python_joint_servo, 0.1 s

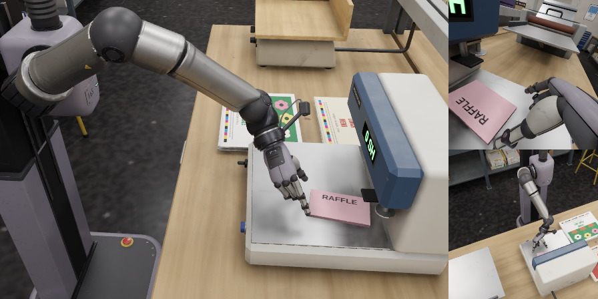R joints 131 18 16 86 85 55 -17, 635 -283 102, 57 -4 -82, -4 -100 2, 60, tips 13 -10 103, 13 89 104, 5 37 59, -9 34 54. Torso joints 736. Camera 508 -892 683, -5 79 -62, 100 6 0
arm.servo_j([2.283, 0.310, 0.271, 1.503, 1.487, 0.954, -0.299])
arm.gripper.move(0.060)
arm.move_thumb(0.013, -0.010, 0.103)
arm.move_index(0.013, 0.089, 0.104)
arm.move_middle(0.005, 0.037, 0.059)
arm.move_ring(-0.009, 0.034, 0.054)
torso.move(0.736)

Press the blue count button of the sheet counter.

arm.servo_j([2.518, 0.400, 0.157, 1.932, 1.202, 0.868, -0.066])
arm.move_thumb(0.013, -0.010, 0.104)
arm.move_index(0.013, 0.088, 0.105)
arm.move_middle(0.005, 0.037, 0.061)
arm.move_ring(-0.009, 0.034, 0.055)
